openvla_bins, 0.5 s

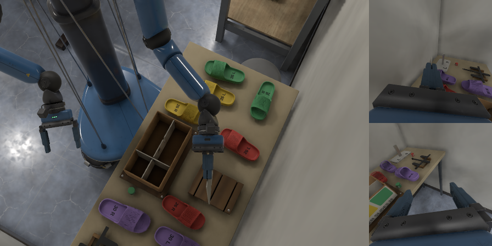R -418 81 1260, 14 98 17, -99 15 -5, 94. L 72 161 1132, -4 98 -21, -98 0 19, 2. Base. Camera 1367, 0 -32 -95

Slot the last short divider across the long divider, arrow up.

128 128 128 128 128 128 255 108 100 118 88 98 80 0 128 128 128
